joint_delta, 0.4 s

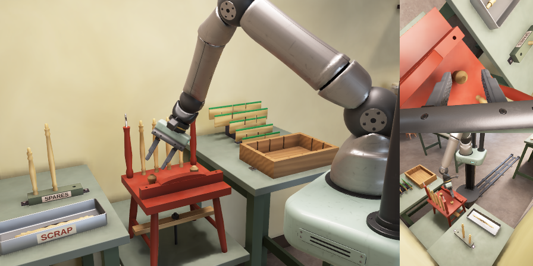R joints -20 48 -25 102 83 40 -10, 632 105 142, 32 41 -85, 74 46 50, 45. Torso joints 586. Base. Camera -215 820 585, 65 -70 -30, -74 -68 -1

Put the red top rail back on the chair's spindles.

R510511514496495562780500 B500500500
